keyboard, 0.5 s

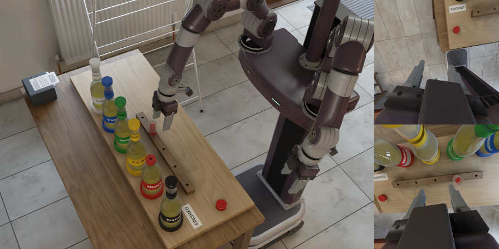R -49 1269 1063, -14 98 -11, -55 1 83, 60. L 359 1142 733, -20 98 -3, -17 -1 98, 60. Base. Camera 1478, 3 77 64, 100 -4 0

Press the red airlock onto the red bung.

R> a39 f55 w62 e9 L> w1
